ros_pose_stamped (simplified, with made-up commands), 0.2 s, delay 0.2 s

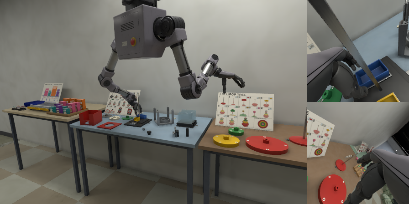R 480 -354 353, 5 -38 -92, 70 -64 30, 96, tips 15 -12 123, 26 105 124, 5 106 125, -16 106 122, -40 102 103. L 331 494 77, 5 -14 -99, -94 -33 0, 55, tips 15 -12 124, 24 -81 126, 5 -81 126, -11 -40 65, -27 -38 58. Base. Camera -711 -884 524, 66 73 -20, 74 -68 -4
right_pose: {position: {x: 0.4800, y: -0.3537, z: 0.3532}, orientation: {x: 0.905, y: 0.376, z: -0.053, w: 0.190}}
right_gripper: {position: 0.0960}
right_thumb: {thumb_x: 0.0150, thumb_y: -0.0121, thumb_z: 0.1231}
right_index: {index_x: 0.0259, index_y: 0.1054, index_z: 0.1244}
right_middle: {middle_x: 0.0050, middle_y: 0.1063, middle_z: 0.1253}
right_ring: {ring_x: -0.0161, ring_y: 0.1062, ring_z: 0.1217}
right_little: {little_x: -0.0397, little_y: 0.1020, little_z: 0.1032}
left_pose: {position: {x: 0.3309, y: 0.4937, z: 0.0772}, orientation: {x: 0.814, y: -0.576, z: 0.064, w: 0.044}}
left_gripper: {position: 0.0547}
left_thumb: {thumb_x: 0.0154, thumb_y: -0.0115, thumb_z: 0.1243}
left_index: {index_x: 0.0236, index_y: -0.0813, index_z: 0.1256}
left_middle: {middle_x: 0.0050, middle_y: -0.0812, middle_z: 0.1255}
left_ring: {ring_x: -0.0113, ring_y: -0.0398, ring_z: 0.0651}
left_little: {little_x: -0.0271, little_y: -0.0379, little_z: 0.0583}
base: {forward: 0.0000, left: 0.0000, turn_left: 0.000}

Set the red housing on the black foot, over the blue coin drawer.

right_pose: {position: {x: 0.4799, y: -0.3535, z: 0.3531}, orientation: {x: 0.905, y: 0.376, z: -0.053, w: 0.191}}
right_thumb: {thumb_x: 0.0150, thumb_y: -0.0120, thumb_z: 0.1231}
left_pose: {position: {x: 0.3141, y: 0.5072, z: 0.0896}, orientation: {x: 0.814, y: -0.576, z: 0.065, w: 0.045}}
left_gripper: {position: 0.0548}
left_thumb: {thumb_x: 0.0154, thumb_y: -0.0113, thumb_z: 0.1243}
left_index: {index_x: 0.0234, index_y: -0.0811, index_z: 0.1256}
left_middle: {middle_x: 0.0050, middle_y: -0.0811, middle_z: 0.1256}
left_ring: {ring_x: -0.0113, ring_y: -0.0403, ring_z: 0.0660}
left_little: {little_x: -0.0273, little_y: -0.0377, little_z: 0.0597}
